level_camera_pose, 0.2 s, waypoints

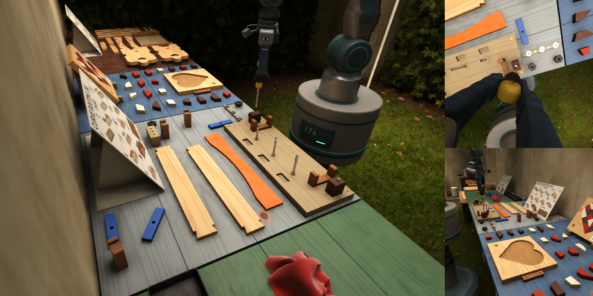R 158 352 1017, 0 100 1, 13 -1 99, 31. Base. Camera 597, 2 58 82, 100 -3 0
R539588504500600501513499599031 B500500500

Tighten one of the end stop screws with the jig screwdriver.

R539588504500600501513499599023
